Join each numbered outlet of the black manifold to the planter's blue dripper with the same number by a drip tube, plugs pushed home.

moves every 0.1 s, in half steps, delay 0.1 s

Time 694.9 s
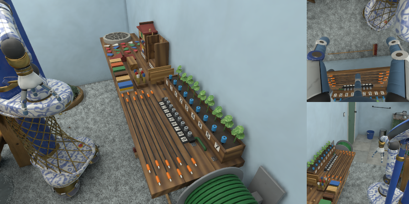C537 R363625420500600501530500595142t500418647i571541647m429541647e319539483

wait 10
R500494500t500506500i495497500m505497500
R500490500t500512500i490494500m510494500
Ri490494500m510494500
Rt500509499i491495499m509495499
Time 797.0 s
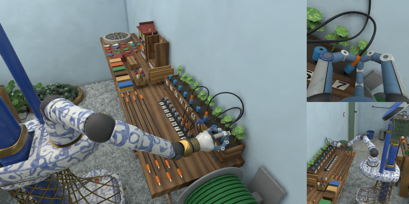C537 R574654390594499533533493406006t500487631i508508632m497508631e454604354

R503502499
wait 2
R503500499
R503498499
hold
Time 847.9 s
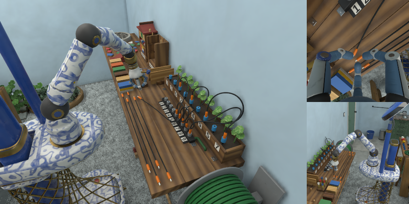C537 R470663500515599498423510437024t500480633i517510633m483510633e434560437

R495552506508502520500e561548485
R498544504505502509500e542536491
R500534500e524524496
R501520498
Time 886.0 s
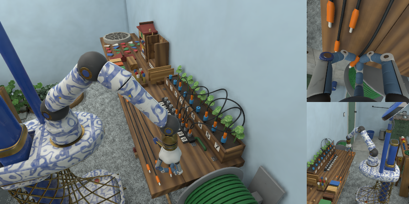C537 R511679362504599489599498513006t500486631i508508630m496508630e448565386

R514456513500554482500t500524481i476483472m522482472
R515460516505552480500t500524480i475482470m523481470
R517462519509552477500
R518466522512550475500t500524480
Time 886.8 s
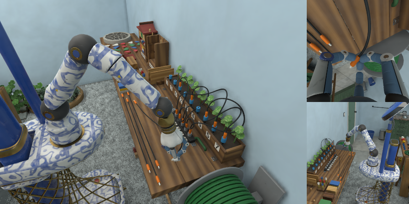C537 R518663370527596488575472441006t500487632i508508631m496508630e439555396

R518484533519540460500
R515486534520536459500t500520486i479485479m518484479
R511488536520534459500t500519486i480486480m517484480
R508490539521532457500t500520485i479485478m518484478
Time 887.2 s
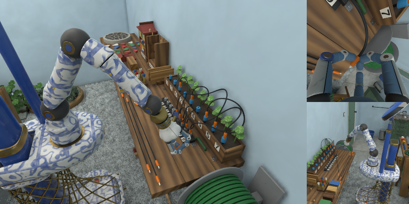C537 R523660377549586490545465418006t500486632i508508631m496508631e433551398

R503490548519530456500t500522482i477484474m520482474
R499490575516522468500t500520485i479485478m518484478
R495492608510512478500t500519486i480486480m517484480
R486498626508506484500
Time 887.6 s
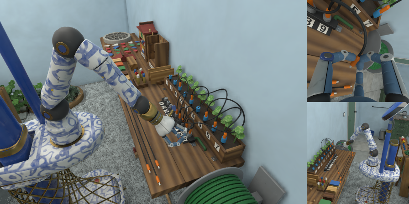C537 R524657388570571488517468407006t500487632i508508631m496508631e430549396

R476502628507506486500
R472504628506506487500t500520485i479485478m518484478
R472508628505506489500t500522483i477483475m520482475
R473508627506506487500t500524480i475482470m522481470
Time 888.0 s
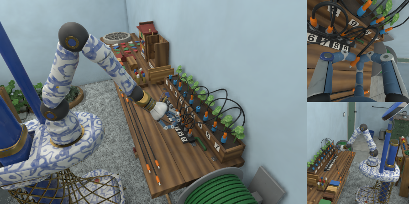C537 R520657414576564488509471405006t500486632i508508631m496508631e430549408

R473508625508504488500t500525479i474482469m523481469
R484512617509504486500
R495518604510504480500t500524480i475482471m522481471
R504522580516504468500t500521484i478484477m519483477
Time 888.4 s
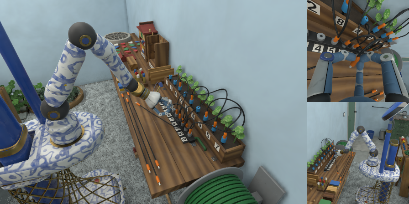C537 R515659440581557487502475403006t500487632i508508631m496508631e433553421

R513520557522500455500t500520485i479485478m518483478
R519522543524492450500t500522482i477483474m520482474
R527526537521484448500t500524480i475482470m522481470
R529528532515482450500t500525478i474482468m523480468
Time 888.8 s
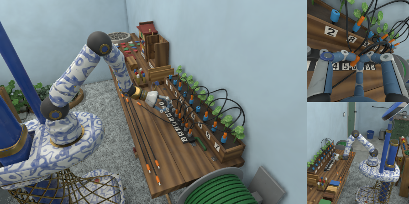C537 R518662454594533493497489401006t500487632i508508631m496508631e445566432

R532526526510482456500t500525479
R526522519506488474500
R521516512503494490500
R513508506t500524480i475482471m522481471
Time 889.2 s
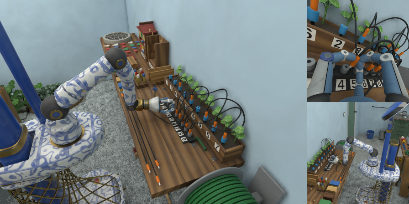C537 R524667461600505506506498400006t500487632i508508631m496508631e455585439

Rt500521484i478484477m519483477
Rt500519486i480485480m517484480
hold
hold
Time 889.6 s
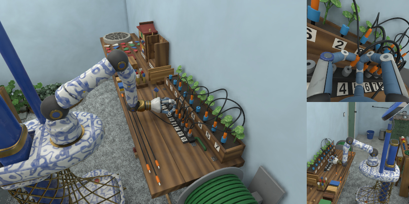C537 R525668462600504507507498400006t500487632i508508631m496508631e456586439

hold
hold
hold
hold
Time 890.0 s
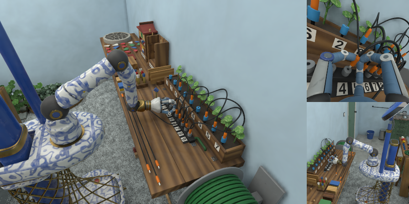C537 R525668461600505507507498400006t500487632i508508631m496508631e456586439

hold
hold
hold
hold
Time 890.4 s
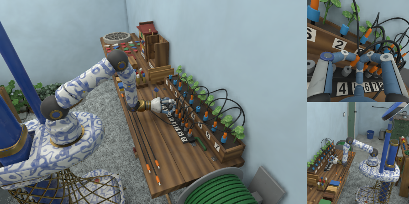C537 R525668461600505507507498400006t500487632i508508631m496508631e456586439

hold
hold
R498502499
R496506500501500498500
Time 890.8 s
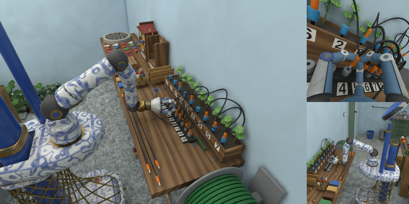C537 R525668461600505507507498400006t500487632i508508631m496508631e456586439

R493508501
R497508501
R503508499
R504508500
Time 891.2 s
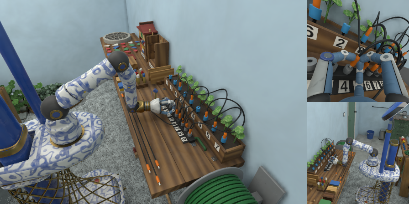C537 R525669462600504507507498400006t500487632i508508631m496508631e457588440

R501508498
R501510498t500522484i478484476m519483476
R501512498t500524481i476483472m521482472
R500512500t500525478i474482468m523481468
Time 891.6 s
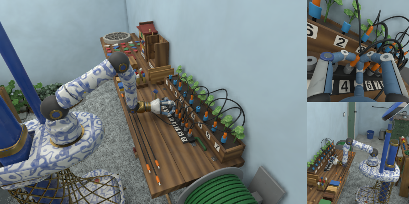C537 R525670462600503507507498400006t500486632i508508631m496508631e457589440

R502500501500500500500
R501498498t500525479
R501498498
hold
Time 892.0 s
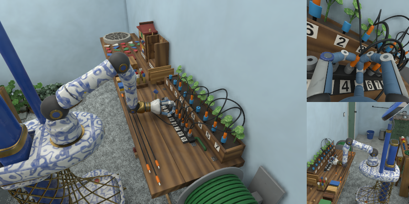C537 R525671462600504507507499400006t500487632i508508631m496508631e457590440

hold
hold
R501504498
R501508498
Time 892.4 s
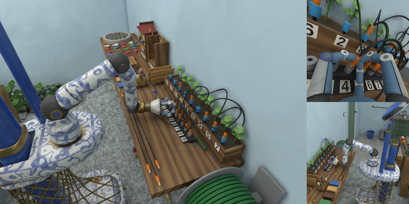C537 R525671462600503507507499400006t500487632i508508631m496508631e457590440

R501512498
R501516498499500502500
R499520497
R499524497
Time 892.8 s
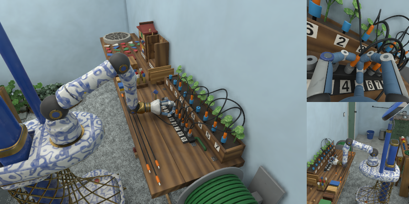C537 R525671462600503507507499400006t500487632i508508631m497508631e458590440

R501526498
R501530498
R499532497
R502530496
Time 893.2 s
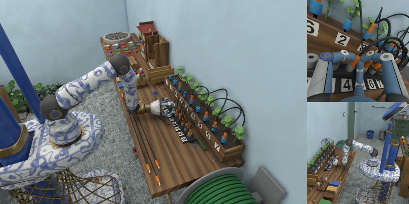C537 R525673462600503507507499400006t500487632i509507631m498508631e458592441

hold
hold
hold
R502512496
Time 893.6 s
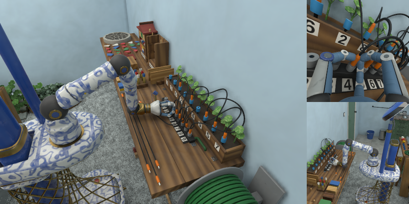C537 R525673462600502507507500400006t500486632i510507632m499508631e458593441

R502500496
R503498495
hold
hold
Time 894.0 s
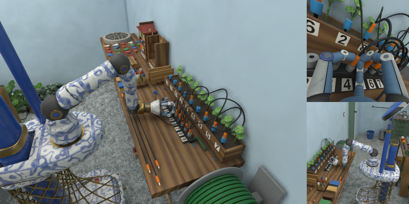C537 R525673462600504507507499400006t500486632i509507631m498508631e458591440

R502498496
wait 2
Rt500523481i475483472m521484472
R503500495t500513490i486490486m509491486
Rt500499498i502499498m493501498
Rt500494500i509503501m487505501
Rt500494500i510503502m485505502
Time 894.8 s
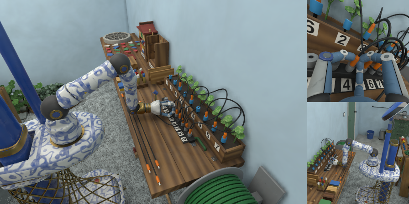C537 R525672462600504507507499400009t500484632i509507630m495508629e458591440

R501500498t500495501i510504503m485502504
Ri504502502m491501503
Rt500500501i501500500m492500503
R488502501t500501500i499499500m491499503
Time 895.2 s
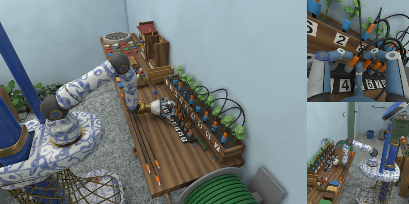C537 R525672461600504506506498400024t500478633i519511633m486511631e458591440

R474498499
R453494500i499500500m491499503
R440490500501498503500m498500501
R439486502500484513500m503500500
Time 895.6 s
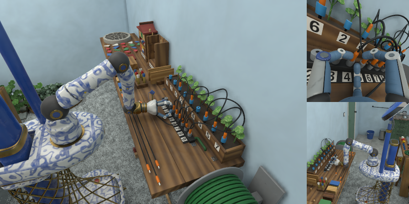C537 R518671461600504507507498400027t500480633i518510633m478510634e457589441

R446484505498470528500m505500499
R449480509500462538500
R451474514502462543500
R456470523506466547500
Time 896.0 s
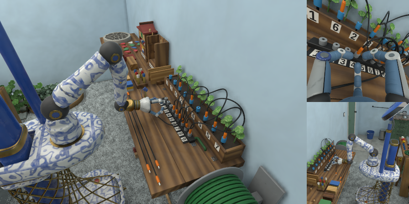C537 R506668463593524527528502404025t500480633i518510633m482510633e451576435

R458464531508472553500
R463462535506482556500
R466464539505492558500
R465470541505502558500
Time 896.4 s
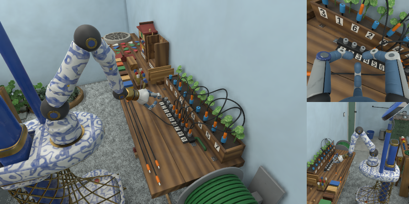C537 R497662470573553543539519410025t500480633i517510633m482510633e436555421

R466474539504508557500
R462480537502516556500
R460488536503522555500
R459492538502526552500
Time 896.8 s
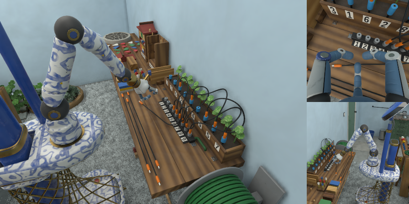C537 R489658478550577539519534408025t500480633i517510633m482510633e422547418

R461494535502530547500e454500564
R459496534499536544500e465506559
R463504527495542542500e479512554
R465512527493544539500
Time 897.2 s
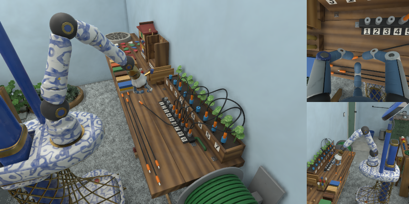C537 R480658485529591530484536408025t500480633i517510633m482510633e413546430

R467518526493546534500
R472524522492546531500
R476530517490548531500
R483534512486548529500
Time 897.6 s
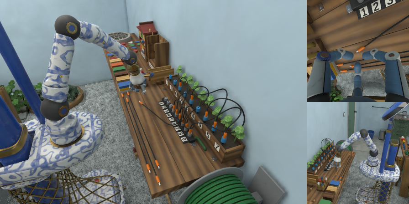C537 R473662489514597518447522418025t500480633i517510633m482510633e411550441

R489538510484546528500
R492542507487536523500
R496544503490526515500e510542549
R497540501494514508500e502534541
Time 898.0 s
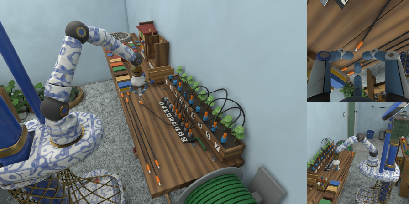C537 R471671491499600505423503437025t500480633i517510633m482510633e415559453

R499532502e501524525
R501518498e502510510
hold
hold
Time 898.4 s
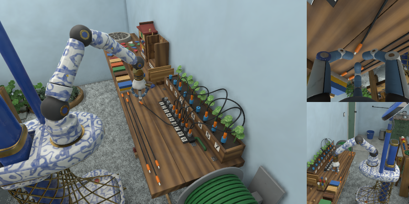C537 R470676491497600503420500440025t500480633i517510633m482510633e415564459

hold
R503516495499498502500
R504532491498496504500
R504542491
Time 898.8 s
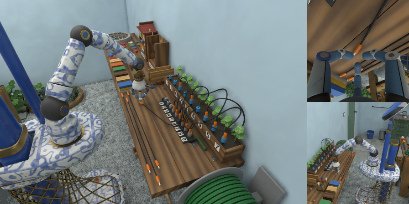C537 R470678490496600503421499439025t500480633i517510633m482510633e416565459

R503544493500498504500
R500536496
R501526498
R500512500
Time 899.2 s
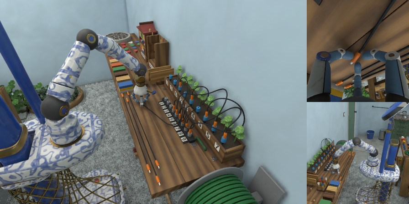C537 R471687489494600503422497438025t500480633i517510633m482510633e420569461

R500504500
hold
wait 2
R500500500
R500502500
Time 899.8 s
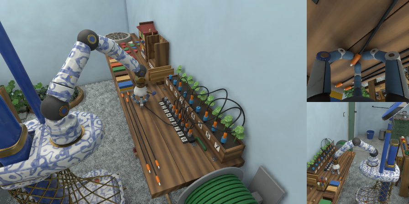C537 R471688489494600503422497438025t500480633i517510633m482510633e421570462

hold
R500502500t500502500i498498500m503499500
Rt500505500i496497500m505497500
hold
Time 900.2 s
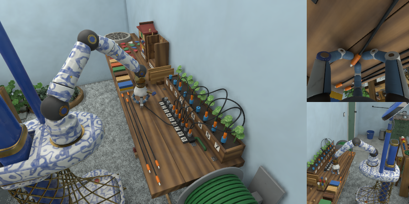C537 R471688489494600503422497438022t500481633i517509632m483510633e421571462

Rt500504500i496498500m505497500
R498502499t500499500i499500500m501499499
Rt500501498i497498498m504498497
Rt500504497i495497496m505496495
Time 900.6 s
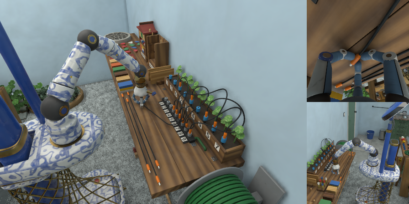C537 R471688489494600503422497438016t500483633i514508633m487508633e421570462

Rt500506497i494496496m506496495
Rm504496497
Ri494496496m505496497
Ri495496497
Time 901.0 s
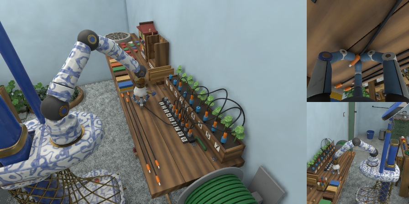C537 R471688489494600503422497438012t500484632i511507631m490507631e421571462

R500502500i495496497
hold
hold
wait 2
R503486499t500511494i488492491m511492491
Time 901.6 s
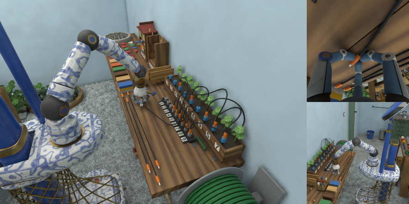C537 R471688489494600503422497438011t500484632i510508631m491507631e421571462

R503468499498498499500t500519487i479487480m520487480
R502446501495490497500t500524481i475484472m524484472
R504428502490478497500i478483473m521483474
R505408503486468498500t500523482i477482473m522482474
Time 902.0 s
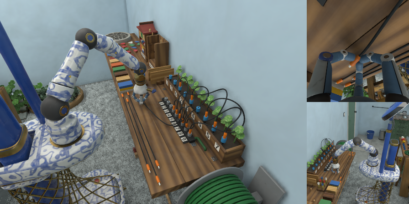C537 R471682489495600501423497436007t500486631i507508630m495508629e419568461

R509392500481462498500
R515380496479460497500m521481473
R527376491477460493500
R541378480477460491500t500523481i477481471m521481472
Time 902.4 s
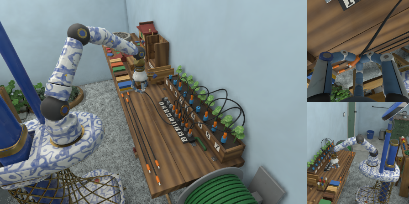C537 R473661488498599489442490419006t500486631i507508630m495508630e413562457

R552386470476462491500
R564394460477464489500
R573402455479466488500
R579406451483468485500
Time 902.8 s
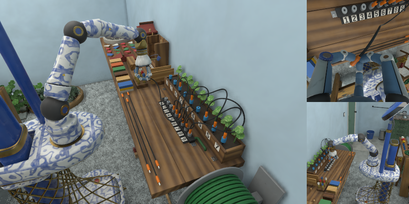C537 R484636482510596474465479409006t500486631i507508630m495507630e412559454

R580408449484470481500
R580410449487472481500
R579410451492472480500
R580410449495474478500
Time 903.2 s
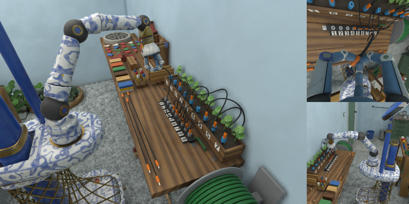C537 R501617472527591468483472405006t500486631i507508630m495507630e415557449

R578410449498476477500
R577410450500476476500
R578410449501476474500
R578410449504478473500
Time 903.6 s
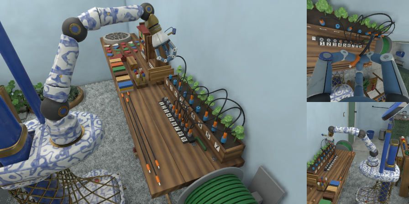C537 R518598461546585474496472404006t500486631i507508630m495507630e417553442

R580414449507480472500
R586440446509480473500m520480472
R589478445509482476500
R571540454508486479500
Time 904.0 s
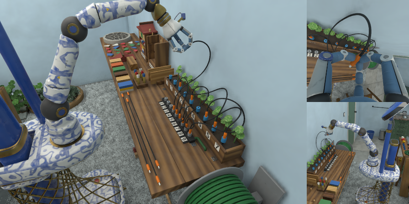C537 R536581451564575486506476403006t500486631i507508630m495507630e421551434

R549598472507488481500
R529624485510486478500
R520628490513482473500
R516628490517478464500
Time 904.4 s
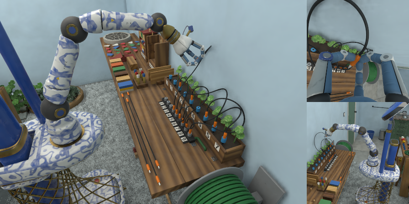C537 R548596444576565497513480403006t500486631i507508630m495507630e422549430

R514628489521478457500
R514624489523480451500i478481472m519480472
R512620493525480452500e594552485
R510614498526480455500
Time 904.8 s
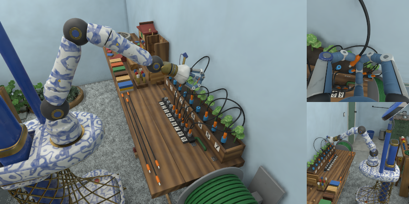C537 R553620442591539516522487403006t500486631i507508630m495507630e429551424

R508604502523482460500
R504586500519488469500
R504570502514490480500
R501552503507494490500
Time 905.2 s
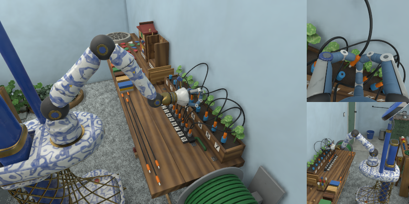C537 R555639442595509530531495405006t500486631i507508630m495507630e449567425

R502538501
R500522500t500525481i475482471m523482471
hold
hold
